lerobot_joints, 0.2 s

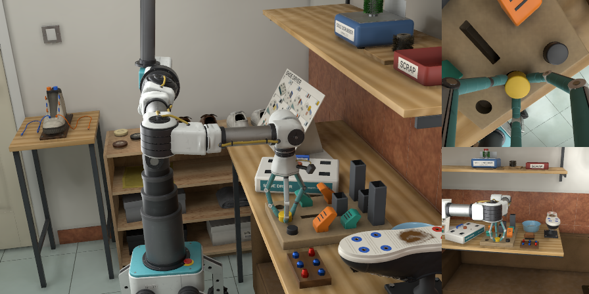R joints 74 91 -72 100 -91 86 -16, 423 -504 43, 0 0 -100, -90 -43 0, 31, tips 0 -20 197, 21 13 199, -18 12 199. Torso joints 273. Base. Camera 203 -1986 888, 2 92 -38, 100 -5 -5
{"j1.pos": 74.3, "j2.pos": 91.2, "j3.pos": -72.2, "j4.pos": 100.1, "j5.pos": -90.6, "j6.pos": 86.2, "j7.pos": -16.3, "grip.pos": 18, "thumb_x.pos": 0.0, "thumb_y.pos": -19.6, "thumb_z.pos": 197.2, "index_x.pos": 20.7, "index_y.pos": 13.4, "index_z.pos": 198.8, "middle_x.pos": -18.4, "middle_y.pos": 12.4, "middle_z.pos": 199.0, "t1.pos": 273.5, "forward.pos": 0.0, "left.pos": 0.0, "turn_left.pos": 0.0}

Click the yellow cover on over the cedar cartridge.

{"j1.pos": 75.2, "j2.pos": 90.8, "j3.pos": -71.0, "j4.pos": 101.0, "j5.pos": -90.5, "j6.pos": 88.2, "j7.pos": -15.1, "grip.pos": 31, "thumb_x.pos": 0.0, "thumb_y.pos": 19.4, "thumb_z.pos": 179.2, "index_x.pos": -33.3, "index_y.pos": -19.7, "index_z.pos": 165.8, "middle_x.pos": 34.5, "middle_y.pos": -20.7, "middle_z.pos": 165.0, "t1.pos": 273.5, "forward.pos": 0.0, "left.pos": 0.0, "turn_left.pos": 0.0}
